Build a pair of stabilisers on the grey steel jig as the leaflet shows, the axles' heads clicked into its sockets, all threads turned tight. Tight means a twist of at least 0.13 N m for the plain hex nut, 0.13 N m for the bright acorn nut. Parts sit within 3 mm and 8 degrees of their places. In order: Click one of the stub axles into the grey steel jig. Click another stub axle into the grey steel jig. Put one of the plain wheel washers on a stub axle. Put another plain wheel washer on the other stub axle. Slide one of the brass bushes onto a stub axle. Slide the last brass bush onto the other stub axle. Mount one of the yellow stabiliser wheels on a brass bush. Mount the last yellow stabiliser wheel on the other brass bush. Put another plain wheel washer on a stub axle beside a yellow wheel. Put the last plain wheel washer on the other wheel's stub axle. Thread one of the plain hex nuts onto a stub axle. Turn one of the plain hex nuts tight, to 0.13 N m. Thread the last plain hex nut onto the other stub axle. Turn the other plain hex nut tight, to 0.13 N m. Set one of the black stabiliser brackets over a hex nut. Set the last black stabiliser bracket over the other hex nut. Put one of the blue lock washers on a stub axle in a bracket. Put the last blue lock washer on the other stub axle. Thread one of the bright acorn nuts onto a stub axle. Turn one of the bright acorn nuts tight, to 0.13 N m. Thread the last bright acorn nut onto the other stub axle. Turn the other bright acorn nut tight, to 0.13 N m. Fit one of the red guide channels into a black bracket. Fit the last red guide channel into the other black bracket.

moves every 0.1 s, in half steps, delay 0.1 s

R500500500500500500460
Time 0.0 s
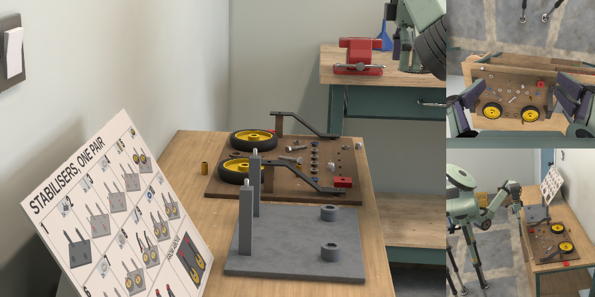C518 R598573637500600500499500400120e597549555

R489496503500488500460
R475490506500470500460
R456496511499448502460e510482506
R437512515499428502460e497494512
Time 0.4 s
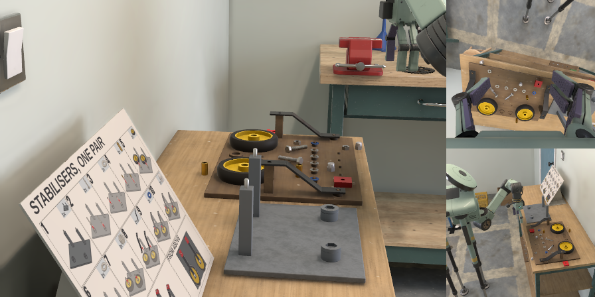C518 R595572638500600500514500401104e598547555

R426524518501416503460e482510517
R423532519501412503460e481514519
R422538520499410502460e477520523
R424540521499412502460e478516524
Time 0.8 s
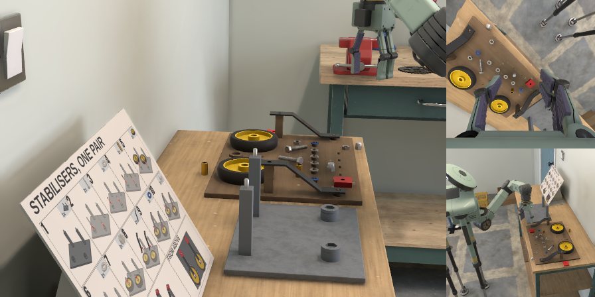C518 R579577641500600499569499427068e596548559

R425544520498412503463e473522526
R426548518498412503500e480516525
R423556519499412502500e480518525
R422560520499410502500e473530528
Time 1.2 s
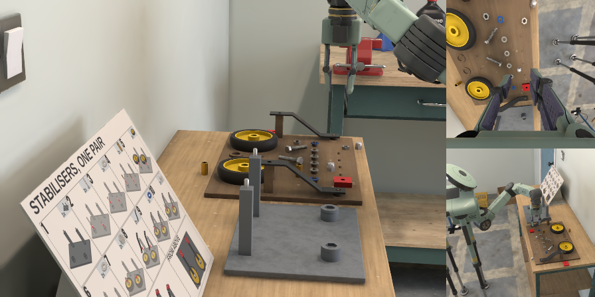C518 R563587645500600497599499485031e591552565

R425566520499412502500e472530530
R424576521499412502500e479524531
R427584519499416502500e481526528
R433596518499420502500
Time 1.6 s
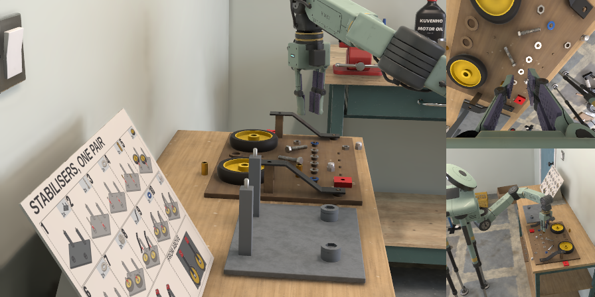C518 R546602649503600496588499547026e585557571

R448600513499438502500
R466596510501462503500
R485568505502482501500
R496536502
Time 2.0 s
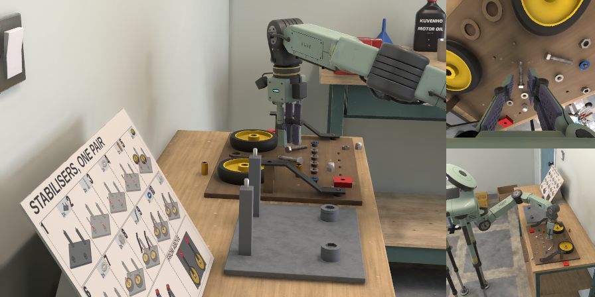C518 R537621651504600496564500577026e581565576

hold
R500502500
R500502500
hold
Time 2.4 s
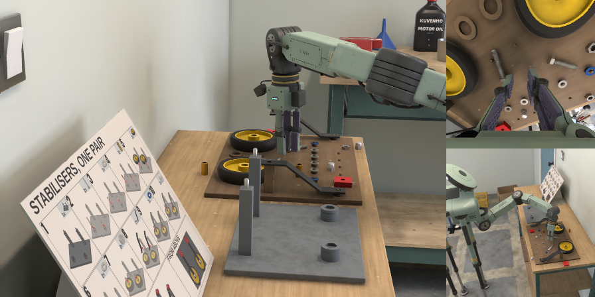C518 R536624651504600497563500578026e580567575

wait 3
R500498500
R498496499499498502504
R485488486501492503500
R470484472502486504500
